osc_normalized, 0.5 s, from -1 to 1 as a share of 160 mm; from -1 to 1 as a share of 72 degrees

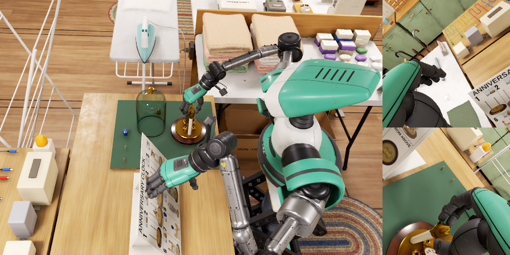R 337 -346 186, 0 -1 -100, 93 36 -1, 27, tips 15 26 124, 24 67 125, 6 68 125, -10 40 66, -21 39 59. L 436 240 492, 0 0 -100, -100 0 0, 96, tips 15 12 123, 21 -106 124, 4 -106 125, -13 -107 122, -28 -104 102. Base. Camera 473 801 1336, -8 -67 -73, -100 4 7

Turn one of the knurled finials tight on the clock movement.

[0.005, 0.004, -0.004, 0.000, 0.002, 0.721, 0.44, 0.000, 0.000, 0.000, 0.000, 0.000, 0.000, 0.000, 0.000, 0.000, 0.000, 0.000, 0.000, 0.000, 0.000, 0.000, 0.000, 0.000, 0.000, 0.000, 0.000, 0.000, -1.00, 0.000, 0.000, 0.000, 0.000, 0.000, 0.000, 0.000, 0.000, 0.000, 0.000, 0.000, 0.000, 0.000, 0.000, 0.000, 0.000, 0.000, 0.000]
